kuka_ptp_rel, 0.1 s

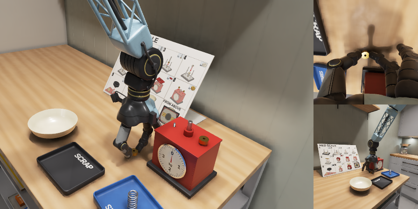R joints 31 44 3 104 -4 33 -4, 627 -320 24, -2 1 -100, 92 -38 -2, 19, tips 0 -23 176, 30 94 176, 0 18 178, -30 95 176. Torso joints 516. Camera 72 -541 514, 84 25 -49, 34 -94 9

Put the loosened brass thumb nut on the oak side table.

GRIP(19.6)
